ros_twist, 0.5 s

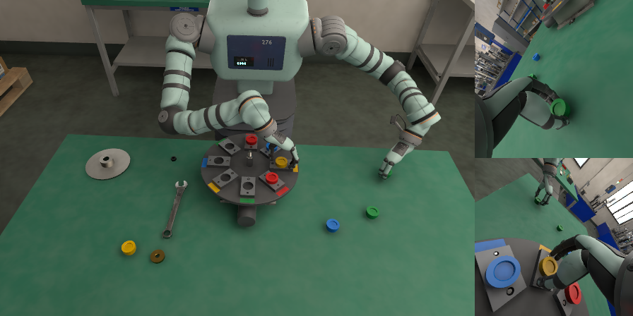R 426 97 109, 0 0 -100, 35 94 0, 47, tips 13 9 105, 17 69 106, 3 69 105. L 365 443 21, -1 0 -100, -77 64 0, 31, tips 13 -14 105, 18 -59 106, 4 -58 106. Base. Camera 1142 18 822, -71 -6 -70, -7 100 -1

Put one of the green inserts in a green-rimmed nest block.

right_twist: {linear: {x: 0.001, y: -0.002, z: 0.003}, angular: {x: 0.00, y: 0.00, z: 0.00}}
right_gripper: {position: 0.050}
right_thumb: {thumb_x: 0.000, thumb_y: -0.004, thumb_z: 0.000}
right_index: {index_x: 0.001, index_y: 0.003, index_z: 0.000}
right_middle: {middle_x: 0.000, middle_y: 0.004, middle_z: 0.000}
left_twist: {linear: {x: 0.001, y: -0.002, z: 0.002}, angular: {x: 0.00, y: 0.00, z: 0.00}}
left_gripper: {position: 0.014}
left_thumb: {thumb_x: 0.004, thumb_y: -0.047, thumb_z: -0.011}
left_index: {index_x: -0.001, index_y: 0.031, index_z: -0.010}
left_middle: {middle_x: 0.000, middle_y: 0.008, middle_z: -0.006}
cmd_vel: {linear: {x: 0.000, y: 0.000}, angular: {z: 0.000}}
